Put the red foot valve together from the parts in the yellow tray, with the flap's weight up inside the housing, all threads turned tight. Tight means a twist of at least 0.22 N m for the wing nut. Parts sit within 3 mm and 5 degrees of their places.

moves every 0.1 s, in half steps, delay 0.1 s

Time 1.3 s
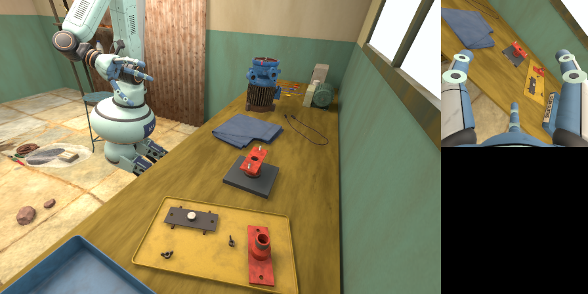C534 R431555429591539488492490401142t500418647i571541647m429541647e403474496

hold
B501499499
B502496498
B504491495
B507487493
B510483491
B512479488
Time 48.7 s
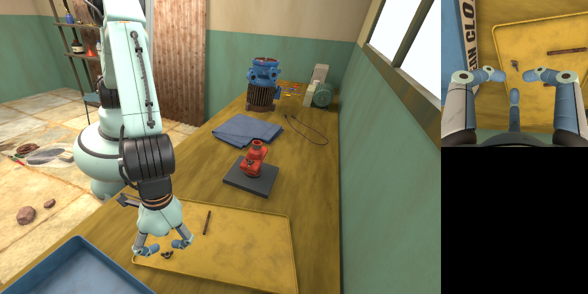C534 R472616317500600500572500569031t500476633i520512633m479512633e445498378

R500504500
hold
hold
R500500500
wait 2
R500514500
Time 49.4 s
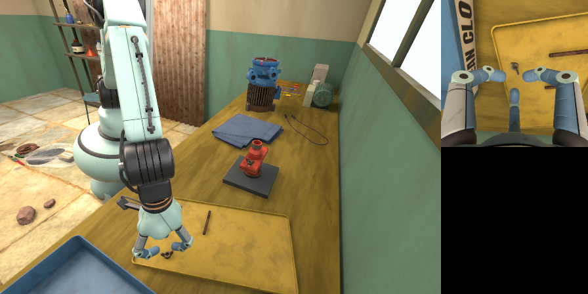C534 R472617317500600500572500569031t500476633i520512633m479512633e445499377

R501528502
R501538502
R501542502
R501540502
R501532502
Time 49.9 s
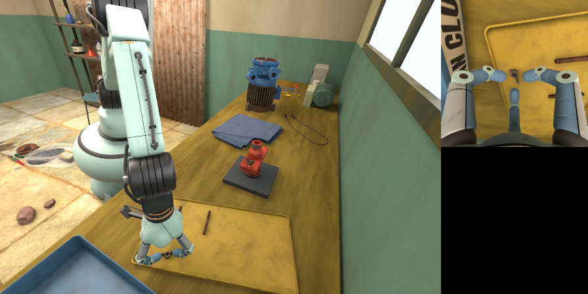C534 R472626317500600500572500569031t500476633i520512633m479512633e447503374

R501522502
R500514500
R500508500
hold
hold
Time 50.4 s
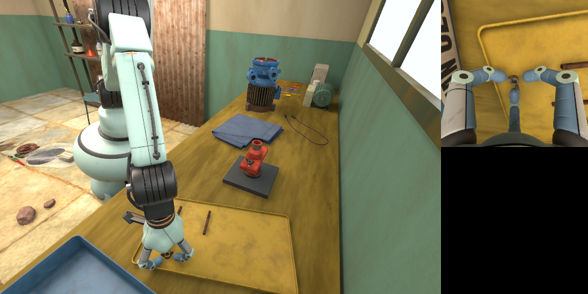C534 R472630317500600500572500569031t500476632i520512633m479512633e448505372

Rt500505500i496498500m504497500
hold
Rt500505500i496498500m504497500
Rt500504500i496498500m504498500
Ri496498500m504498500
Rt500499500i496497500m505498500
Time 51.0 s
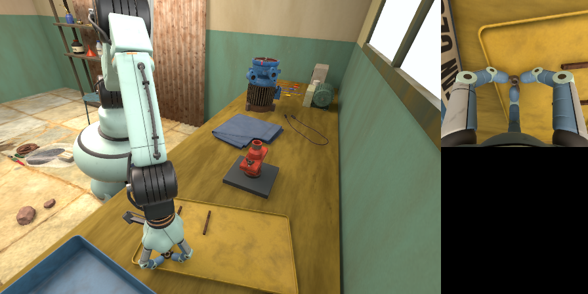C534 R472630317500600499572501569021t500481632i516509633m484509633e448505372

Ri496497500m505498500
Ri498499500m505498500
Rt500502499i498499498m502499498
Rt500504498i495498496m504498496
Rt500506498i493496495m506497495
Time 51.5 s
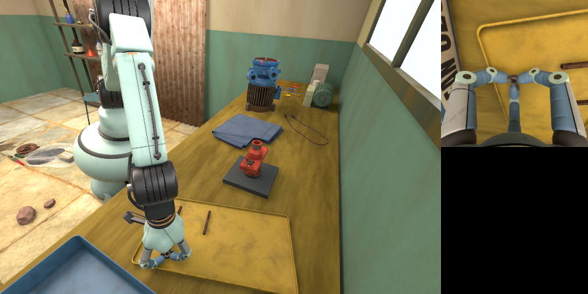C534 R472630317500600500572500569015t500481632i513507633m489506633e449505372

hold
hold
hold
R500500500i493497496
R500498500
